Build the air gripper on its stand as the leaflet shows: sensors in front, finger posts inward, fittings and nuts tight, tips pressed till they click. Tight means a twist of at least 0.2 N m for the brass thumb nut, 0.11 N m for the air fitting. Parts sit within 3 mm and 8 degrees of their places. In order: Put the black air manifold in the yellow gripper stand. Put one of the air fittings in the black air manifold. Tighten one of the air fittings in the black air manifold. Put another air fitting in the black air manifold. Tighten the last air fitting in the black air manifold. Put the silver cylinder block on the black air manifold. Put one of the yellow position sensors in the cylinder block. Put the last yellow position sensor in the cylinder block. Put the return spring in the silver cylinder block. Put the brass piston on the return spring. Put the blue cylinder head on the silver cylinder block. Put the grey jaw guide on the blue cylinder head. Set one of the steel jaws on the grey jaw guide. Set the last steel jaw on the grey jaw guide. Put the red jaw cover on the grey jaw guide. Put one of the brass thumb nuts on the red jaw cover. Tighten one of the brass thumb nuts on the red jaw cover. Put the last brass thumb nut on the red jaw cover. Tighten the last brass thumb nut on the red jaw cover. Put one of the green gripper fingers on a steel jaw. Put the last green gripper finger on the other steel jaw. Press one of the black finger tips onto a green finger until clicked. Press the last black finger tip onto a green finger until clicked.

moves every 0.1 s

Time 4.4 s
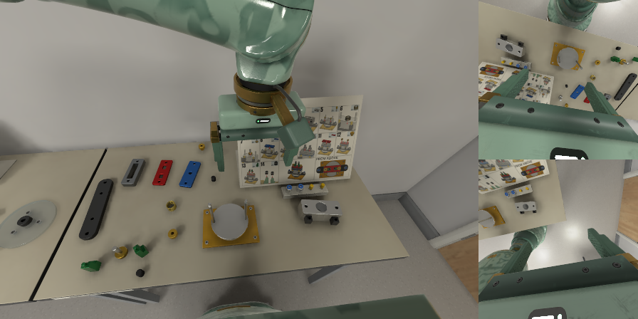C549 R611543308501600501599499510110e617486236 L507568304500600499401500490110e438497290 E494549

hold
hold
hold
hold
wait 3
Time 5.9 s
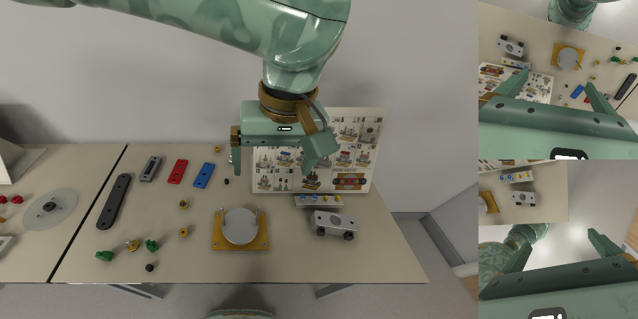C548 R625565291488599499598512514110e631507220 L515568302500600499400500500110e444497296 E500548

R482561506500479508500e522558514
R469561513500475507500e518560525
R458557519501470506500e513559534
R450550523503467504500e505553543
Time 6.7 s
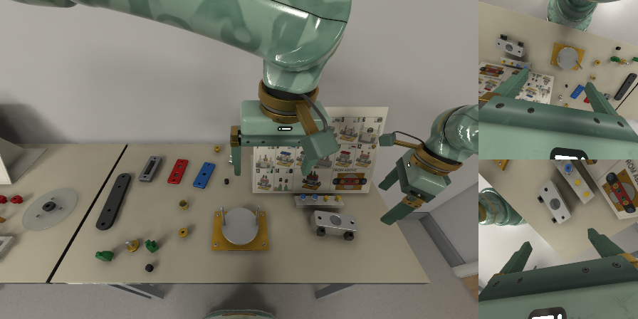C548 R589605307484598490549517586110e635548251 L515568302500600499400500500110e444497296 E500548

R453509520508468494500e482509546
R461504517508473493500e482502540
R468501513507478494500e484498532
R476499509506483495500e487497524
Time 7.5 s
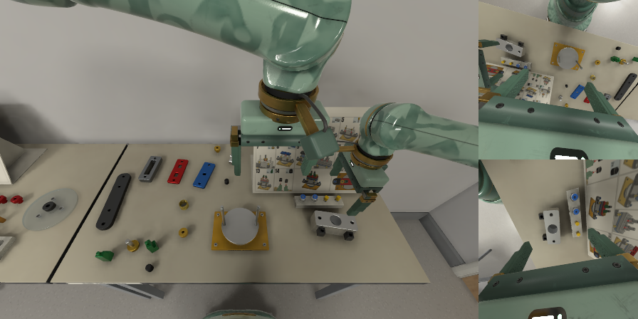C548 R568608317500600500500500600110e625549274 L515568302500600499400500500110e444497296 E500548

R500499499
hold
L496501500500500500460
L490504502
L479511505
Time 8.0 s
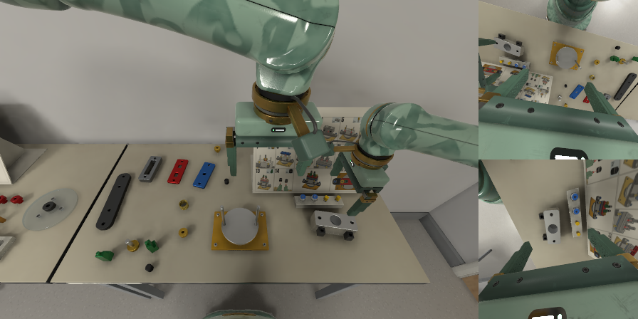C548 R568608317500600500500500600110e625549273 L512570303500600499400500500110e442498296 E500548

L465520508
L455527510
L449531511500499500500
L446533512
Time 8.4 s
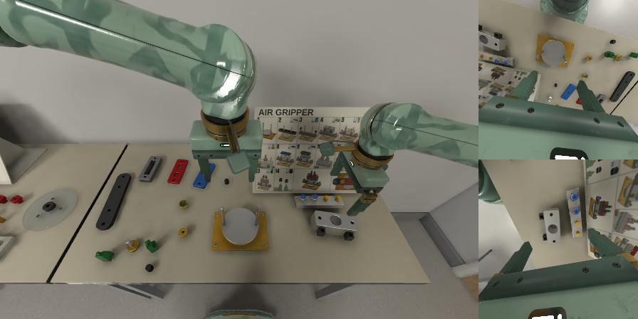C548 R568608317500600500500500600110e625549273 L495580307501600499400501500077e426504298 E500548

L446533512500499501500
L445533512
L444532512
L444530512500499501500
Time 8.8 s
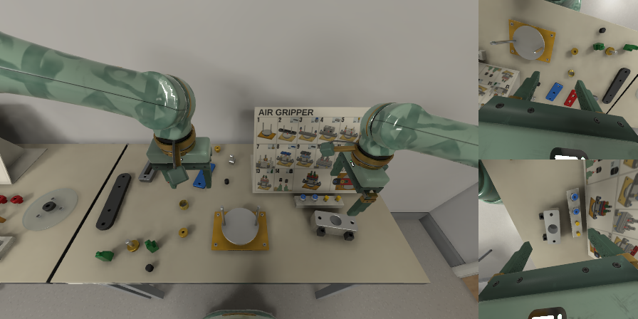C548 R568608317500600500500500600110e625549273 L469596313501600499400501499070e406514296 E500548

L443530512
L444529512
L444529512500499501500
L443529512
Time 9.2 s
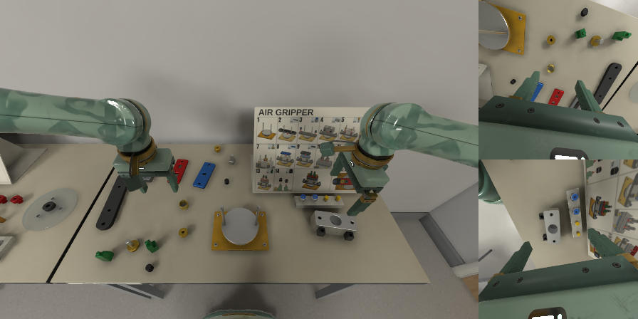C548 R568608317500600500500500600110e625549273 L449607318500600499400500497070e388525287 E500548

L442528513501499501500
L442526513501498501500
L442526513
L443525513
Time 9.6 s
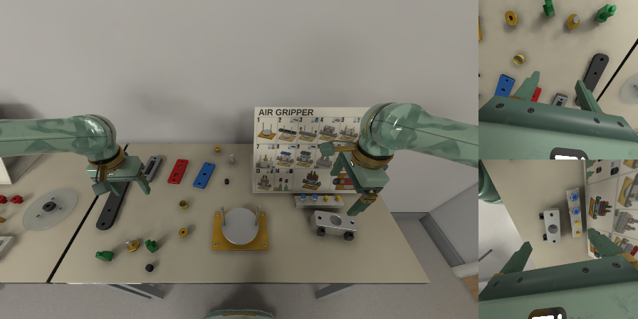C548 R568608317500600500500500600110e625549273 L421620324500600499400500495070e377534277 E500548

R500500500 L441525513500499500500
L442525513
L444525512500499501500
L452524511501499501500
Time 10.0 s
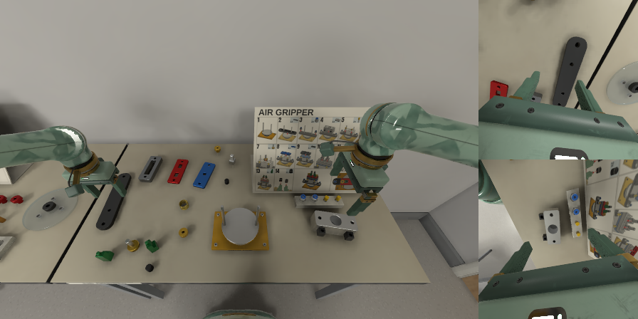C548 R568608317500600500500500600110e625549273 L397631329500600498400500494070e373541271 E500548

L466523508501499501500
L479521505
L492516503
L498510502
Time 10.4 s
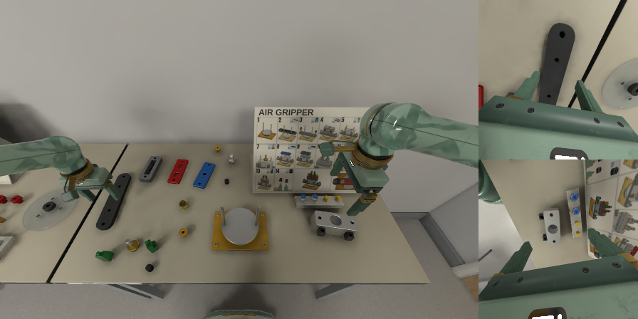C548 R568608317500600500500500600110e625549273 L390639331500600499400500494070e374546272 E500548

L500504501
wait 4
L501499500
hold
L501499500
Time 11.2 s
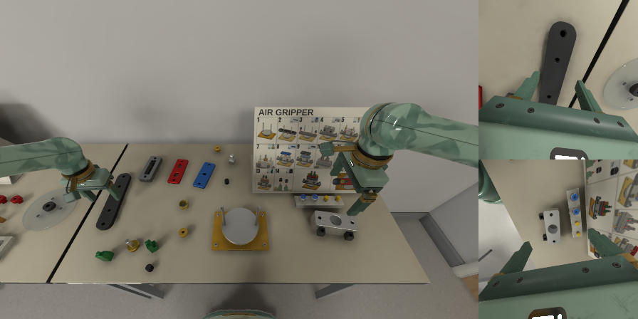C548 R568608317500600500500500600110e625549273 L390640331499600499400499494070e374546272 E500548

hold
hold
L503504502500500499500
L506509504501500498500
L505514504e506505508
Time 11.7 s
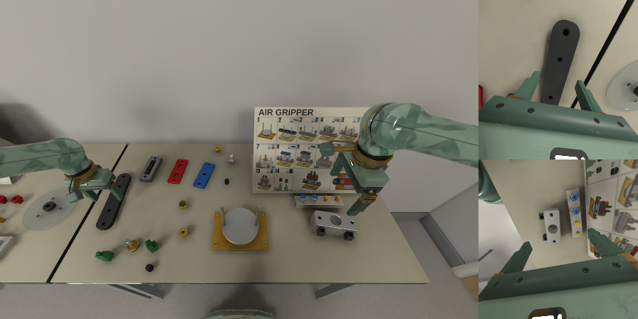C548 R568608317500600500500500600110e625549274 L391642332501600500400501494070e375547273 E500548

L502517502
L501514500
L500509499
L500504499
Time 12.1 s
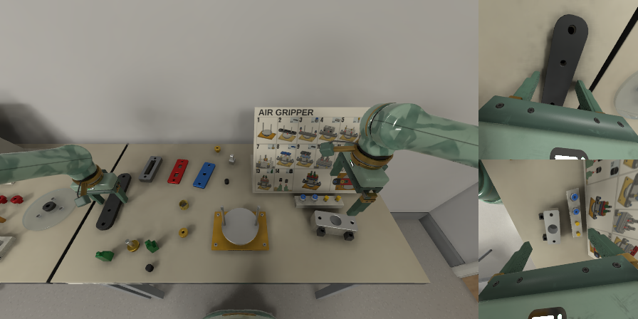C548 R568608317500600500500500600110e625549273 L392648332501600500400501494070e377550276 E500548

L500501500
hold
hold
L500500500500500500460
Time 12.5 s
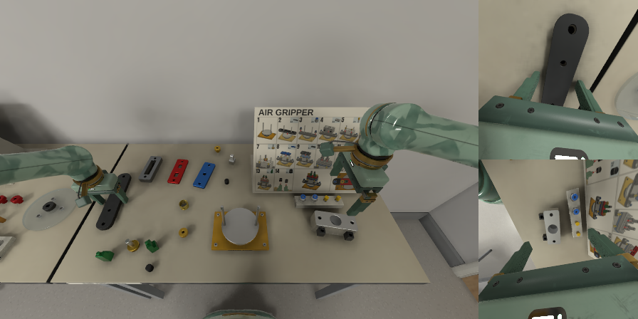C548 R568608317500600500500500600110e625549273 L392648333501600500400501494069e377550276 E500548

L500500499500500500460
L500499499500500500460
L500499499500500500490
L500499500500500500490
L500499500500500500490
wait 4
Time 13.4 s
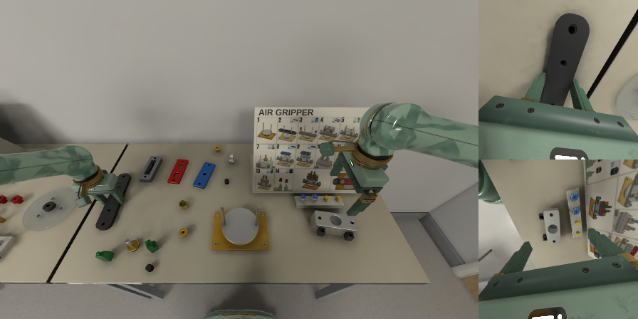C548 R568608317500600500500500600110e625549273 L392648332501600500400501494048e377550276 E500548

L500494499
L500487500
L504478501500501500500
L512471501500504500500
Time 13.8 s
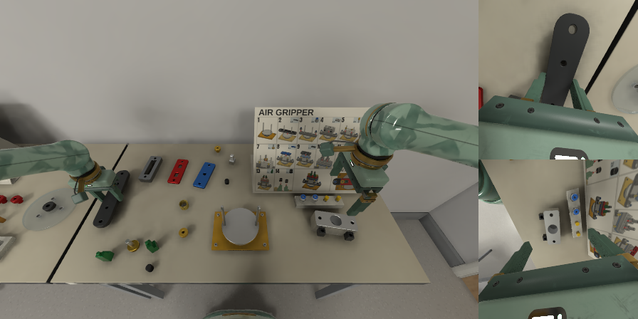C548 R568608317500600500500500600110e625549273 L393642333501600500400501495048e376548275 E500548

L524467500500509500500
L535465500500514500500
L543466499500518500500e504484507
L547469497500521499500e506485509
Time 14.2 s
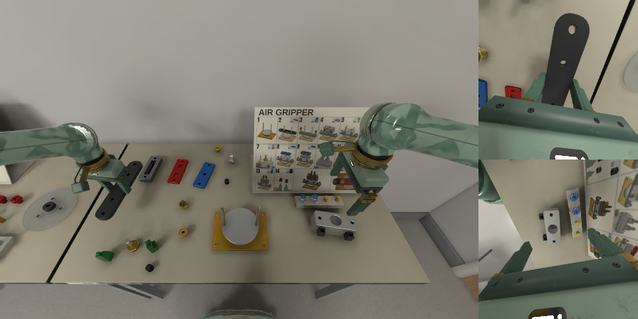C548 R568608317500600500500500600110e625549273 L408629332501600500401501516048e376542275 E500548

L549472495500524499500e508487511
L549474494500525500500e511488514
L549476493500525500500e513489516
L550477491500524500500e515490517
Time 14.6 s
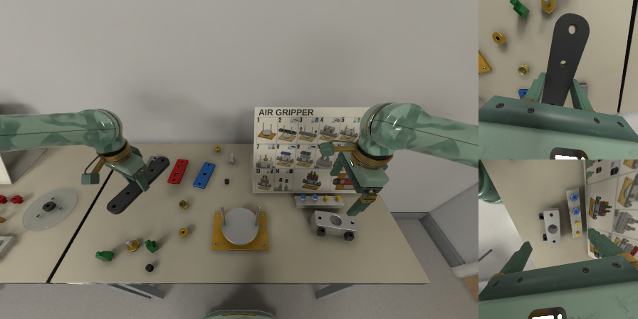C548 R568607317500600500500500600110e625549273 L428618329501600500414501550048e380536280 E500548

L550479489500524500500e516490517
L549479489500524499500e519489518
L549481488500524499500e523490520
L550482487500524500500e526489521
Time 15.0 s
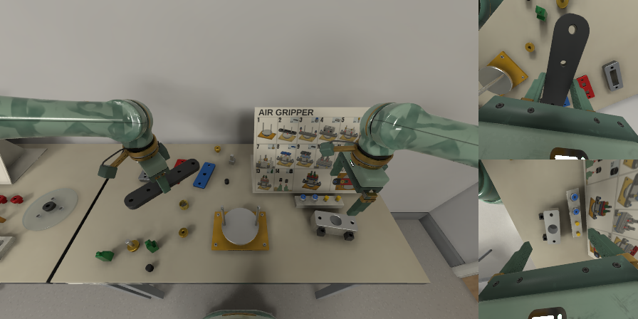C548 R568607317500600500500500600110e625549273 L449611324501600499437501577048e388532289 E500548

L549483486500523500500e529491521
L550483485500523499500e531491520
L550485484500522499500
L549487483500521500500
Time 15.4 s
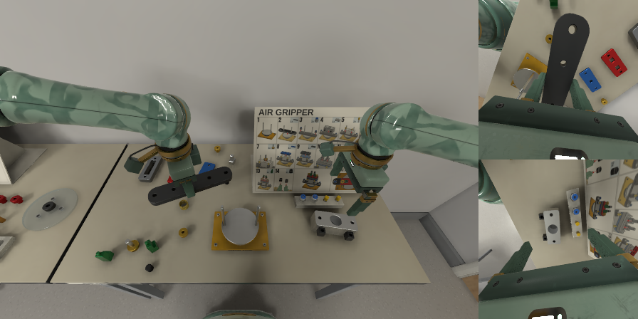C548 R568608317500600500500500600110e625549273 L470605318500600499466501594048e402528297 E500548

L549488483501520500500
L550490482500520499500
L548493481500518499500
L544498482500515499500
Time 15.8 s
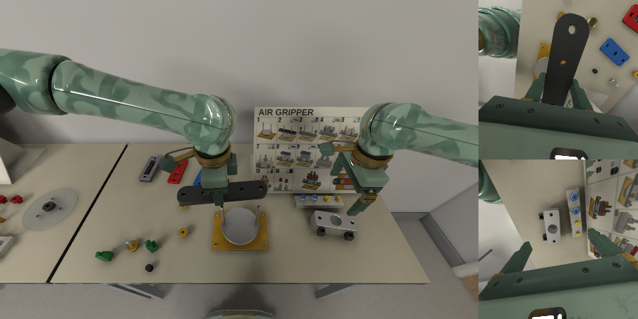C548 R568608317500600500500500600110e625549273 L490602310500600499493501600048e419526304 E500548

L534505486500509499500
L522510490500505499500
L510511495
L503509498
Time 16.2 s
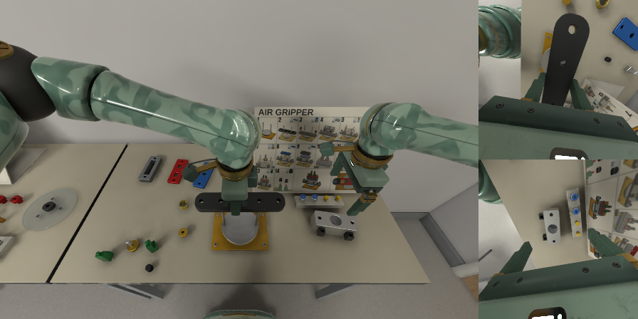C548 R568608317500600500500500600110e625549273 L498606307501600499500501600048e429529307 E500548

hold
hold
hold
L499500500
L499502501
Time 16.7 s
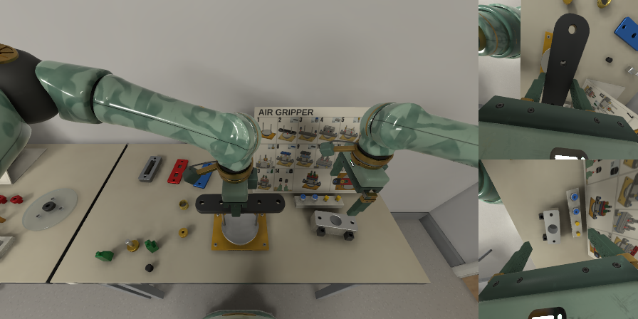C548 R568608317500600500500500600110e625549273 L498607307501600499500501600048e429530307 E500548

L500503500
L500503500501500500500
L500503499
L500503499
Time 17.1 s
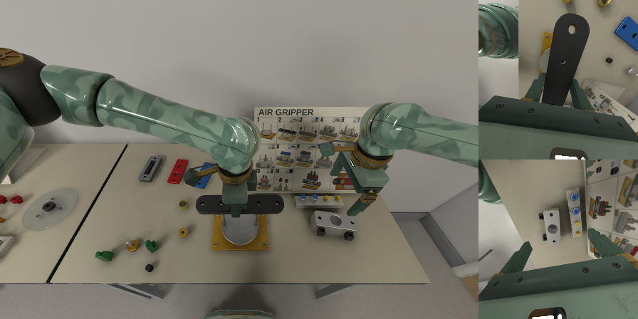C548 R568608317500600500500500600110e625549273 L498609307501600500500500600048e429532307 E500548

L500502499
L500502500
hold
L500499500500500500500
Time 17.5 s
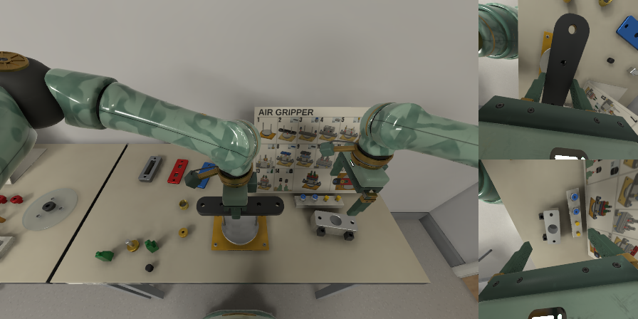C548 R568608317500600500500500600110e625549273 L498610307501600500500500600048e429533307 E500548

hold
hold
L499505500
L499512500
L500519500
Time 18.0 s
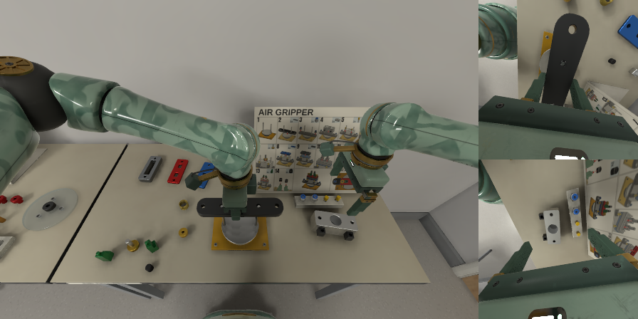C548 R568608317500600500500500600110e625549274 L498613307501600499500501600048e429535308 E500548

L500522500
L499523500
L499524500
L499524500
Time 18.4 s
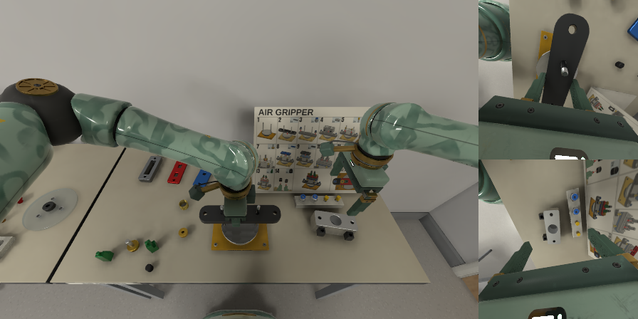C548 R568608317500600500500500600110e625549274 L498623307501600500500500600048e430542308 E500548

L500524500
L500523500
L500520500
L499515500
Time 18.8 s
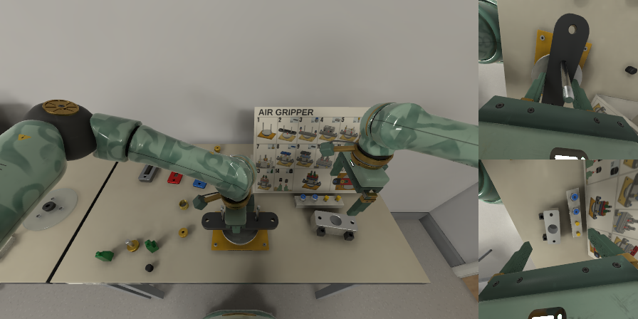C548 R568608317500600500500500600110e625549273 L498634307501600499500501600048e432549307 E500548

L500509500
L500505500
L500502500
L499501500
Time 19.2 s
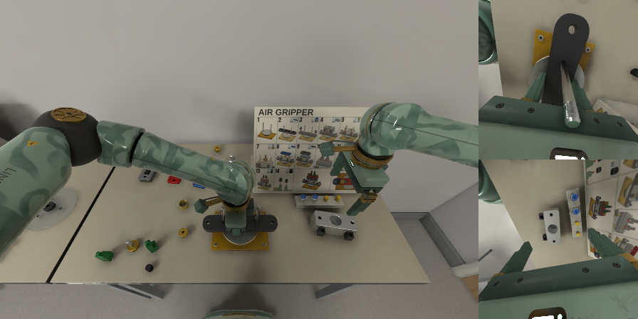C548 R568608317500600500500500600110e625549273 L499637307501600500500500600048e432552307 E500548

hold
hold
L500500500500500500514
L500500500500500500511
hold
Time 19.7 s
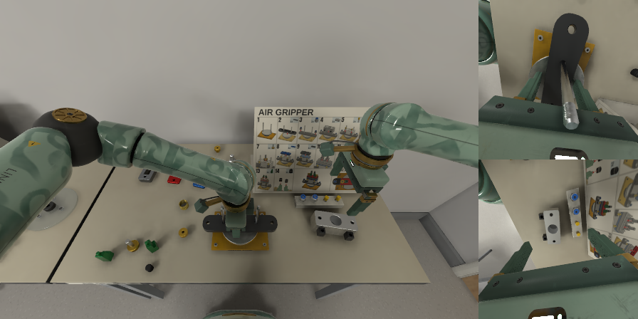C548 R568608317500600500500500600110e625549273 L498637307500600499500501600062e432552307 E500548

hold
R498501501500500500460 L499496499
R495505504500500500460 L499489499
R489514510500500500460 L497482499
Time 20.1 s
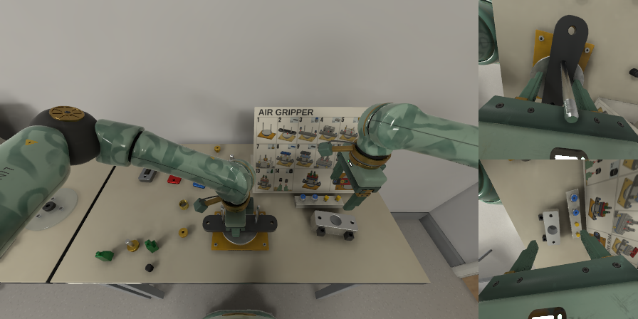C548 R567609318500600500500500600070e624550275 L498635307501600499500501600059e432551307 E500548

R482525516500500500464 L494477499
R477532522 L482477500
R475533526501500501500 L463481500
R477531524 L448487500
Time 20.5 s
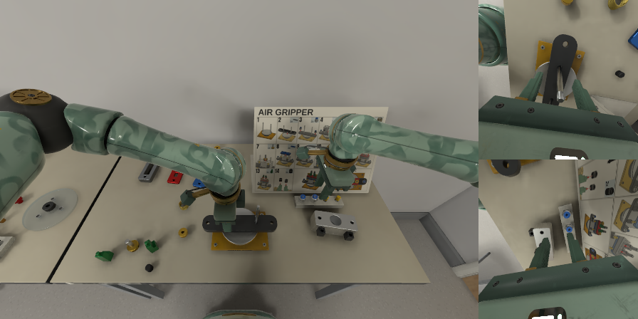C548 R560619325500600499500501600034e615557283 L493627307501600500500500600059e422543306 E500548

R483525517502500500500 L441492501
R490519510 L438496502
R496514505 L437498504
R499508501 L437500505
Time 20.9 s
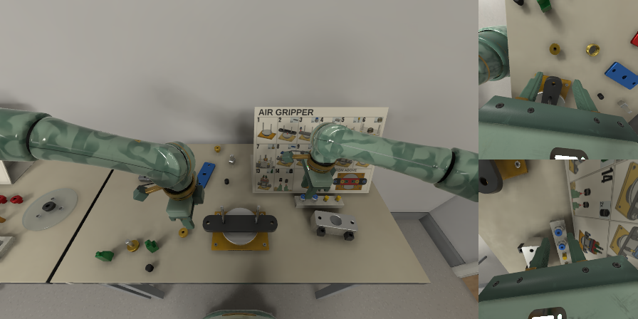C548 R554630332500600500500500600034e609563287 L465624308501600500500500600059e398541297 E500548

R501503500 L436501507
L437502508
L437503510
L439504512
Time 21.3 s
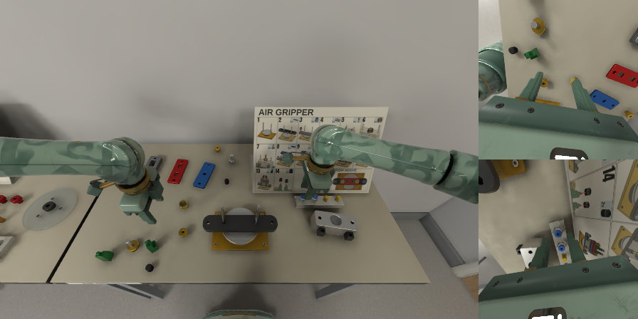C548 R554631332500600501500499600034e609563287 L439624312501600500500500600059e380541280 E500548

L440504514
L447504514501500501500
L456503514
L468501512
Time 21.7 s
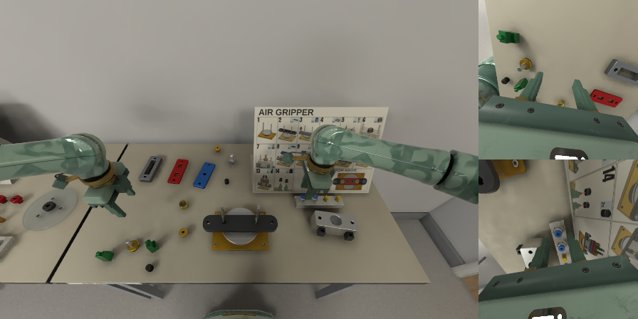C548 R554631332500600501500499600034e609563287 L416626318501600500500500600059e372542268 E500548

L480500509
L489500505
L496500502
hold
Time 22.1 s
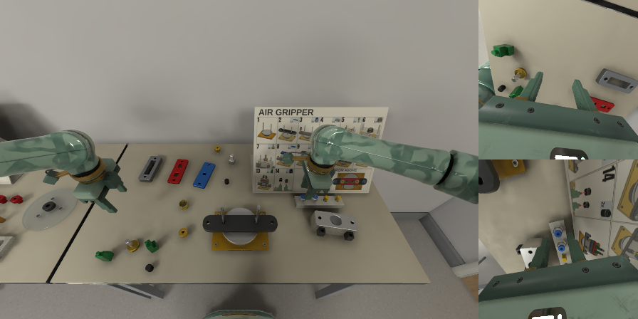C548 R554631332500600501500499600034e609563287 L410626321501600501501499600059e371543267 E500548

hold
R499505500
R498511500
R498516499
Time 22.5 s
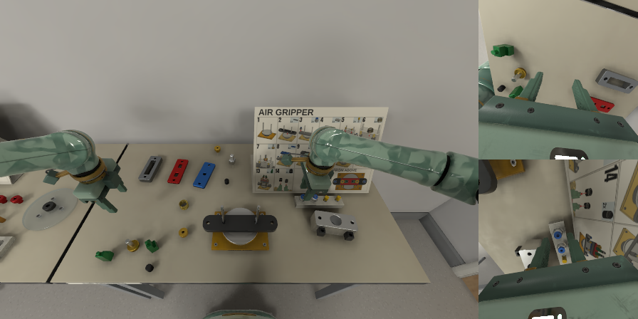C548 R554633332500600500500500600034e609565287 L411626321501600501500499600059e371543267 E500548

R499517499
R500514499
R500508500
R500503500
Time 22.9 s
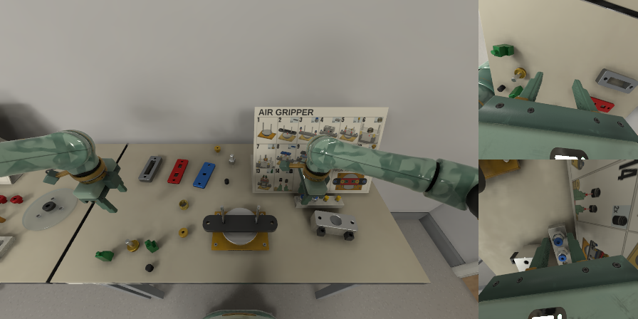C548 R553639332500600500500500600034e607568287 L411626321501600501500499600059e371543267 E500548

hold
hold
R500500499500500500466
hold
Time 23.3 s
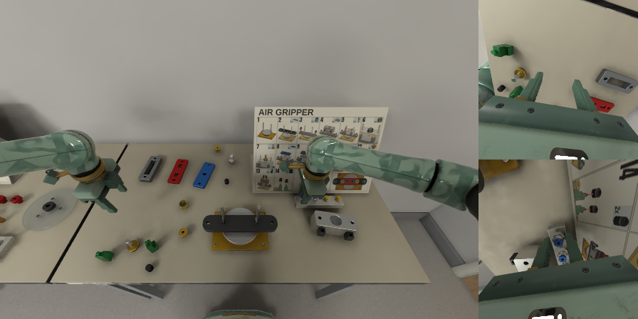C548 R553639332500600500500500600018e607568287 L411626321501600501500499600059e371543267 E500548

hold
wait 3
R500494500
R499488500
R496482500500499500500
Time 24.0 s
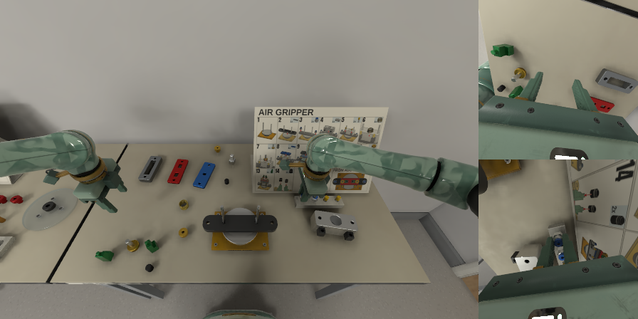C548 R553638332500600501500499600017e608567287 L411626321501600501500499600059e371543267 E500548

R490480501500496500500
R475481504500489500500
R461484506500479500500
R451488505500468500500
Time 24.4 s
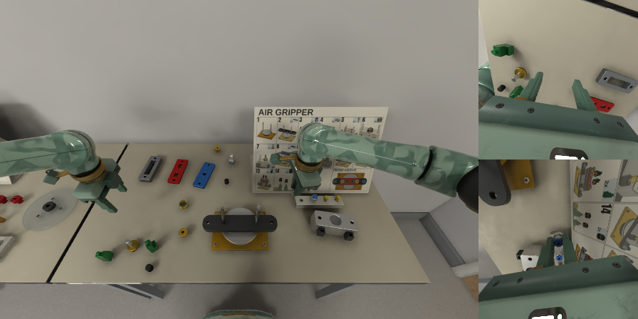C548 R543630333500600500483500599017e602564292 L410626321501600501500499600059e371543267 E500548

R449490503500461501500
R450493499500457501500
R453494497500455500500
R455494495500454500500
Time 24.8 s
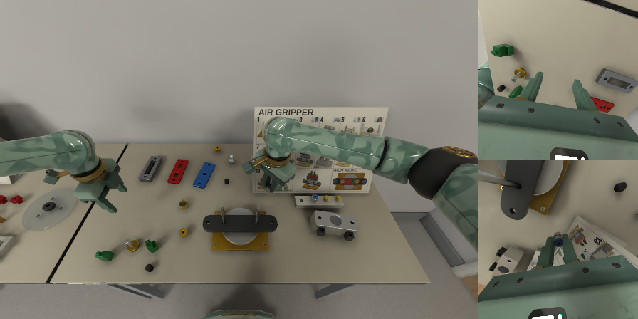C548 R525627334499600499435500576017e586566300 L411626321501600501500499600059e371543267 E500548

R458494493500454501500
R461495491500454501500
R463495489500454501500
R465494487500454501500
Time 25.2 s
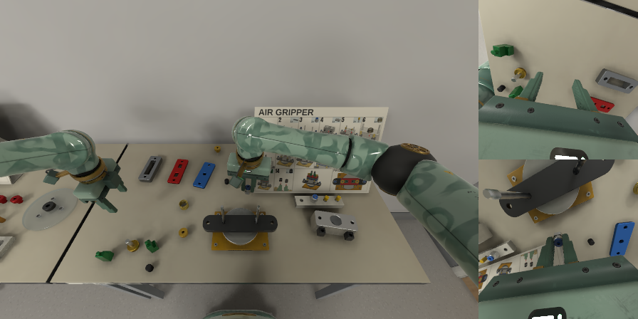C548 R505624330500600499400500510017e572567303 L411626321501600501500499600059e371543267 E500548

R467494485500454501500
R468494483500454500500
R469494481500454500500
R471495479500454501500
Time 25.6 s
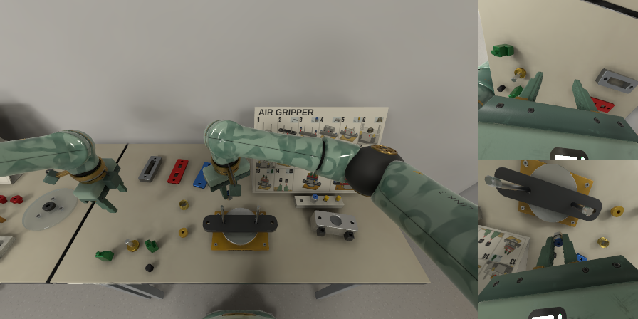C548 R493622324501600499412500452017e560568303 L411626321501600501500499600059e371543267 E500548

R473495477500454501500
R475497474500456501500
R477500472500459500500
R484507476500471500500
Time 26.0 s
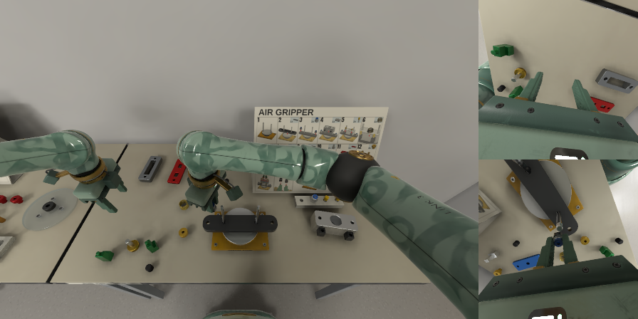C548 R480621313501600499467500406017e551571301 L411626321501600501500499600059e371543267 E500548

R491512483500484500500
R497513491499493500500
R499510497
hold
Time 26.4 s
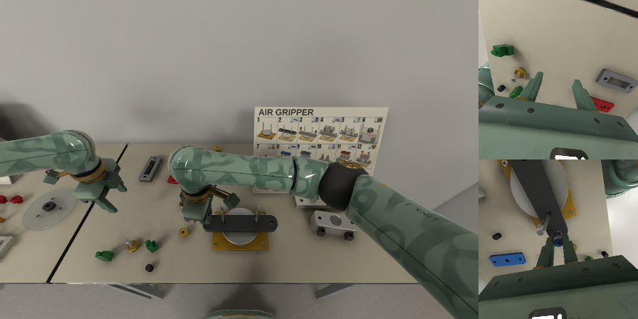C548 R478626308501600499482499402017e548575299 L411626321501600501500499600059e371543267 E500548

R500501500
hold
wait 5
R501501499
R501502499501500500500
